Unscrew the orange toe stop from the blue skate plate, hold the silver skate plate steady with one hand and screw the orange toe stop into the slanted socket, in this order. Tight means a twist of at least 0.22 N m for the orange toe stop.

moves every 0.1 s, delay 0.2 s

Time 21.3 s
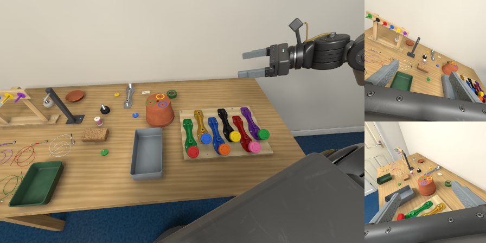C550 R550569371413536533535497594110e637582306 L369569270503531595597475505110e366590161

hold
B496500495
B485500483
B471501467
R504498495 L503498497 B457502451
R506497494 B447503439
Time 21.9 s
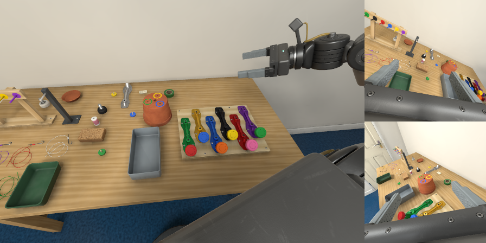C550 R550570371413536533535498594110e639581304 L369569270503531595596474505110e368590159

L503498497 B440504433
B437504429
B438504431
L499500499 B444503438
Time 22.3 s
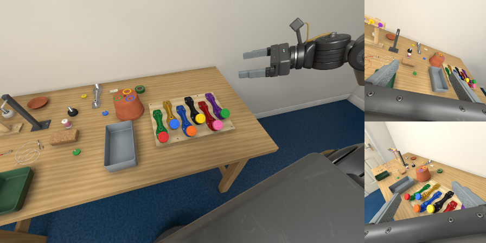C550 R550570371413535533535498594110e633582312 L369569271503531595597475505110e366590160

B452503447
B465502460
B479501476
R496502504 L497502502
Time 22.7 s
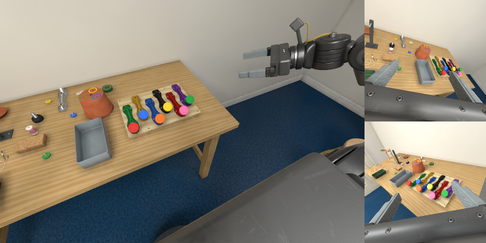C550 R550569371413535534535497594110e637582307 L369568271503531595597475505110e365590162

hold
R496501503
hold
hold
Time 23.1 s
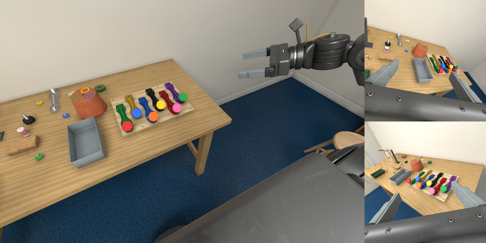C550 R550570371413536533535498594110e638582305 L369569270503531595597474506110e367590161

hold
L499500500
hold
hold
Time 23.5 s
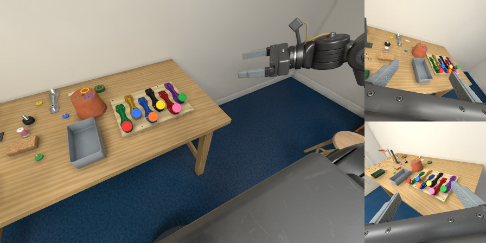C550 R550569371413535534535497594110e637582306 L369569271503531595597475505110e366590161

hold
hold
Re497504503
Re494508505
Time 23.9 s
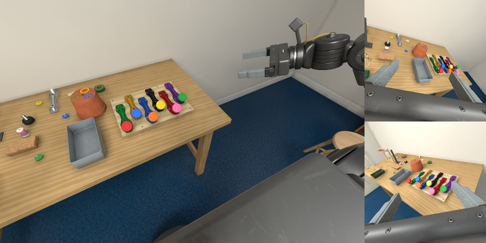C550 R550569371413536533535497594110e637582306 L369569270503531595597475505110e366590161

Re491511508
R497501500499501500460
R490506499496503499460
R479512499492506498460
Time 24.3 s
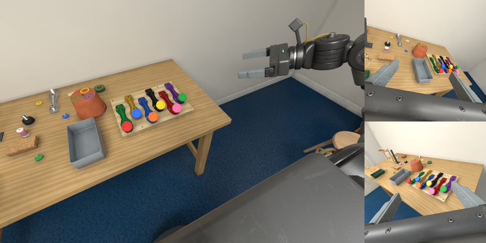C550 R550570371413536534535498594110e635585308 L369569270503531595597475505110e366590161

R466518499488509497465
R459521499486511497500e496478519
R458522499486512497500e494474523
R462521498487512498500e487480527
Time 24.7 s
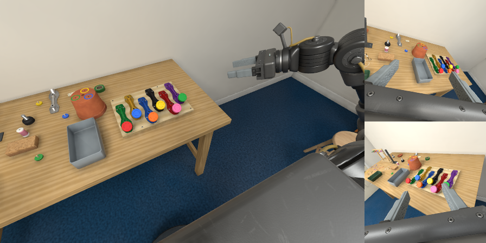C550 R540575371417542536543507590064e635582311 L369569270503531595597475506110e366590161

R465521498487512498500e479488532
R465520499487512498500e469503538
R463521499488513498500e459506542
R459524499487514498500e453503544
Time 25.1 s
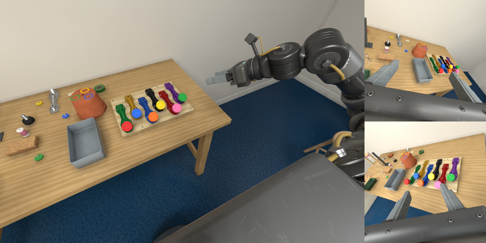C550 R524584371426553541559523578064e627575325 L369569270503531595597475506110e366590161

R456526499487516498500e447495545
R456527499487517497500e443488545
R456527498487517497500e439483542
R457528498487518498500e439479537
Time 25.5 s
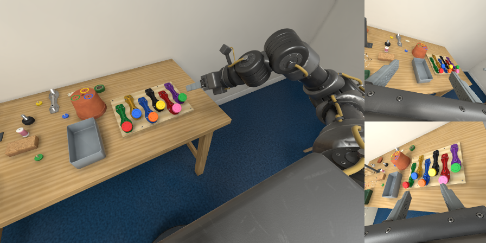C550 R508594370436562545574533559064e607574342 L369569270503531595597475506110e366590161

R457530499488518498500e434476531
R458531500489519498500e435474527
R459533499489519498500e433474521
R461534500490520498500e431475515
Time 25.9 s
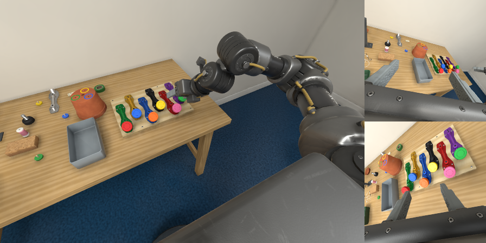C550 R491605370449571548586539534064e583566354 L369569270503531595597475506110e366590161

R463536500490520498500e432477509
R466538502491520499500e436479503
R470539503492520499500e440483500
R480535504494516499500e454488497
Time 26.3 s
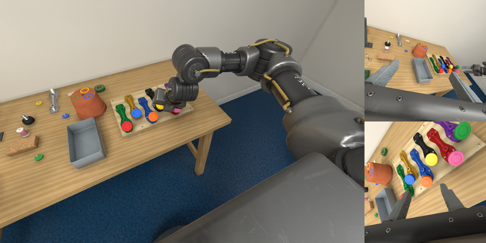C550 R478617370462578550591539509064e563559358 L369569270503531595597475506110e367590161

R489526503494516502500e469491498
R497516501490527513500e484491499
R499505500486541524500e492492499
R501500500484549530500e499499501
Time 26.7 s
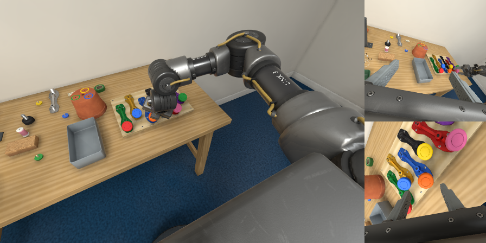C550 R471629372473582551590540483064e545554358 L369569270503531595597474506110e367590161

R500499499483551532500e500499501
R500501499483551532500
R500500500483551531500e499499500
R501500500483551531500e499499501
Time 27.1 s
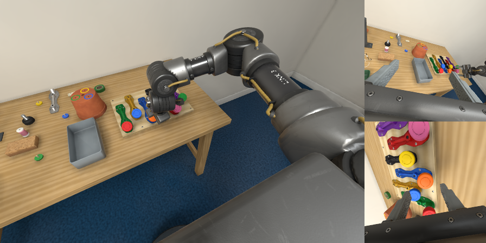C550 R470630372473582551540558428064e543552357 L369569270503531595597475505110e367590161

R500499500483551531500e499498501
R500500499483551531500e499499500
R500500500484550531500
R500500500485546529500e503506501
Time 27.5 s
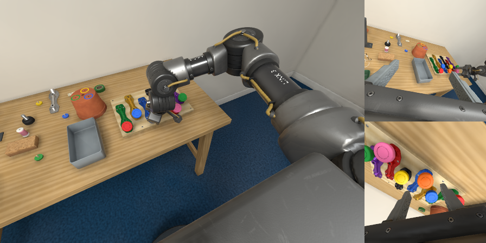C550 R470630372473582550462539416064e542552357 L369569270503531595597475505110e367590161

R500501500486542527500e506518500
R500500500489532520500e506524500
R501500500494518510500
hold
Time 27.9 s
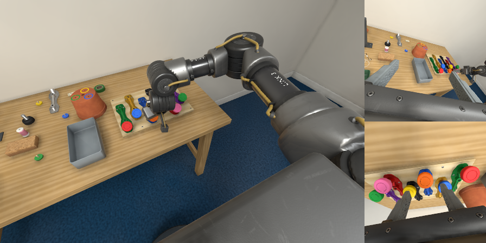C550 R470630372473582550410498456064e544558358 L369569270503531595597475505110e367590161

hold
hold
R497507504501499500497
R495516509
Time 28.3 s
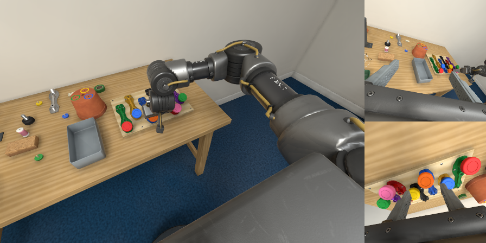C550 R470630372474582550408495461064e544559358 L369569270503531595597474505110e367590161

R492524514500500500500e499515499
R491527517e498515498
R491525516
R493522513
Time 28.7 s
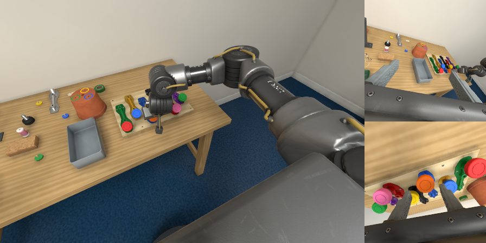C550 R468637377474582551408495461061e543564357 L369569270503531595597475505110e366590161

R494517510
R496514509
R497510506
R498506504
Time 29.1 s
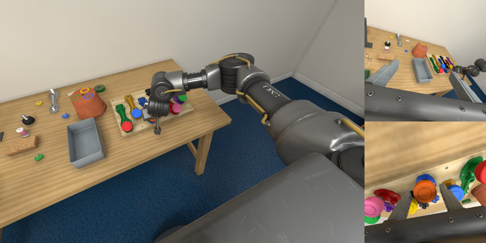C550 R465644381474582551408495460061e542568356 L369569270503531595597475505110e366590161

hold
R500501500
hold
R500500500500500500475
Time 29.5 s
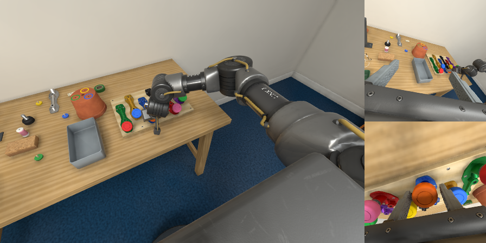C550 R464647382473582551408495460061e542570356 L369569270503531595597475505110e366590161

hold
R500500500
hold
hold
hold
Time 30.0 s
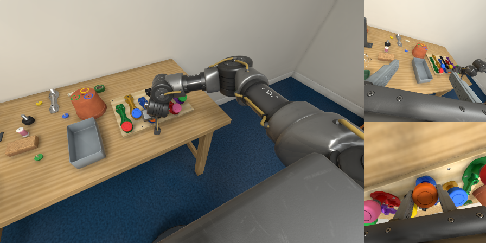C550 R465647382474582551408495460047e542570356 L369569270503531595597475505110e366590161

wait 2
R500500500506481489500
R500500500512462477500e494481502
R500500500516449470500
R500500500517448469500
R500500499516448469500e489475499
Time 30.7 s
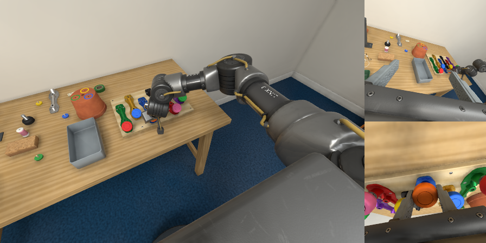C550 R464647383474582551426516435047e539565356 L369569270503531595597475505110e366590161

R500500499516448469500
R500500499517448468500
R500500500516449469500e486476498
R500500500516449469500e489480497
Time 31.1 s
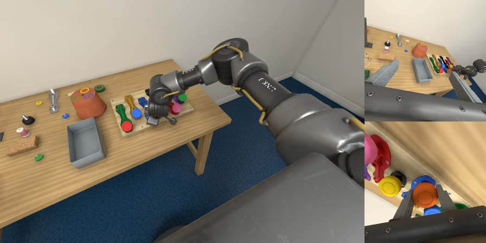C550 R464647382473582551486549414047e536558356 L369569270503531595597475505110e366590161

R500500500516449468500e492489498
R500500500516449468500e500498499
R500500500516449469500e501500501
R500500500516449469500e501500501
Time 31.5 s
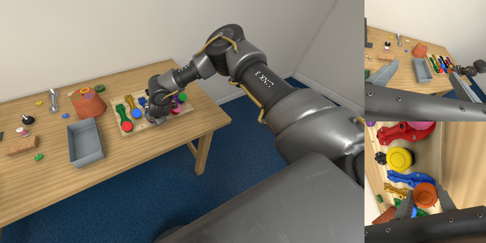C550 R465646382473582551569554451047e532550355 L369569270503531595597475505110e366590161

R500500500516450469500e500499500
R500500500517449468500e498499500
R500499500517449468500e499499500
R500499500517449468500e500500500
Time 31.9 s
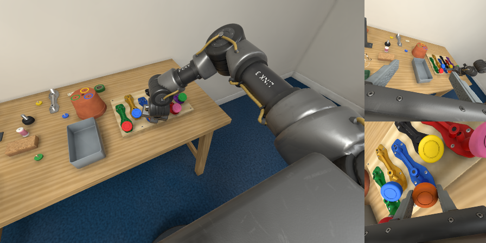C550 R465647382473582551596520519047e532550355 L369569270503531595597475505110e366590161

R500499500517449468500e500502501
R499499500517449468500e500501499
R499499500517448468500e497498500
R499499500517448468500e496497500
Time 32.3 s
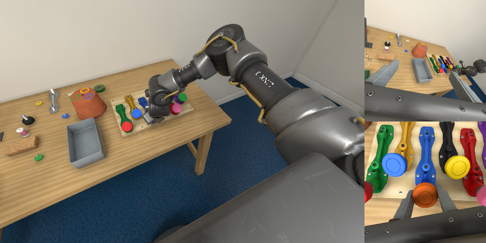C550 R465646382473582550568480570047e532550355 L369569270503531595597475505110e366590161

R500499500517449469500e499499501
R500499500517449469500e501499500
R500499500517449469500e502502501
R499499500517448469500e498498500
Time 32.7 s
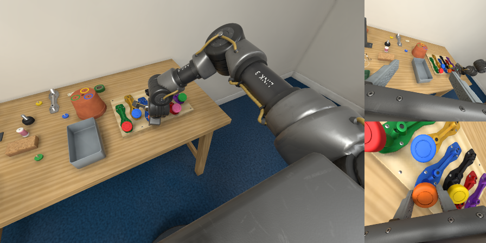C550 R465647382473582550495447584047e532550355 L369569270503531595597475505110e366590161

R499500500517449469500
R499500500517449469500
R499500500516452471500
R499500500511468481500
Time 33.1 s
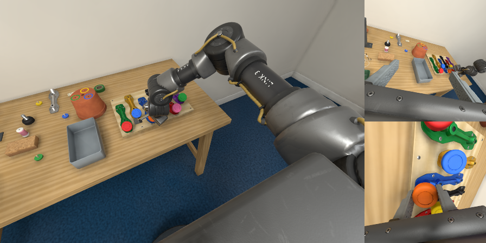C550 R464646382473582550425449543047e530548355 L369569270503531595597475505110e366590161

R500500500505485491500
hold
hold
hold
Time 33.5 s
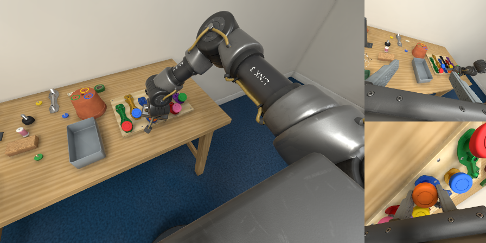C550 R465646382474582551404471497047e526543353 L369569270503531595597475505110e366590161

R499500500500500501511
hold
hold
R501500500
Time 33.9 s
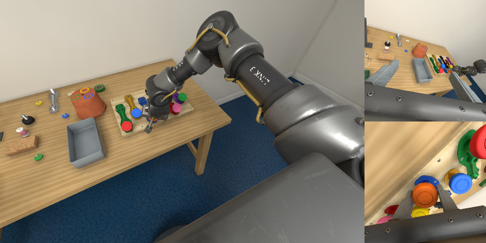C550 R464646382473582551404471497056e526543353 L369568270503531595597475505110e366590161

R501500499496510506500
R501500499490528517500
R500500500485544527500
R500500501484550531500
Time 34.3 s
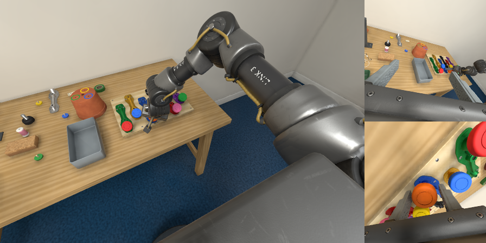C550 R465646382473582550408462513058e528545354 L369569270503531595597475505110e366590161

R501500501484552532500
R501500500483551531500
R500500500483551531500
R500500500484550531500
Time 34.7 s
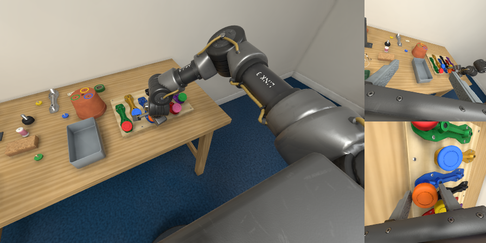C550 R465646382473582550460443572058e535554356 L369569270503531595597475505110e366590161

R500500500484551532500
R500500500483551532500
R500500500483551531500
R500500500483551531500e507521498
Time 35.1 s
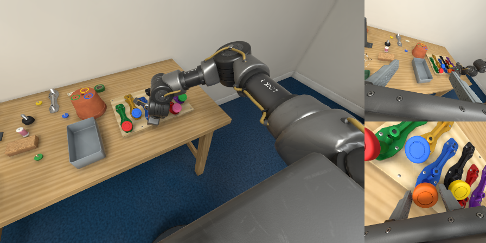C550 R465646382473582550537461584058e540563356 L369569270503531595597475505110e366590161

R500500500484551531500
R500500500483552532500
R500501500483551531500
R500500500483550531500
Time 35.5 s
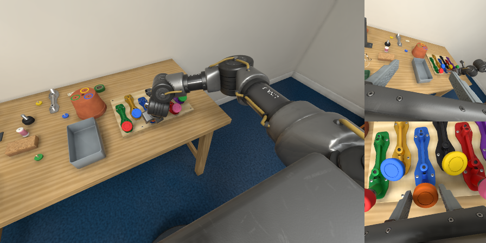C550 R465646382473582551587499549058e542570356 L369569270503531595597475505110e366590161

R500500500484550531500
R500500500484551531500
R500500500483552531500
R500500500483552532500e502520493
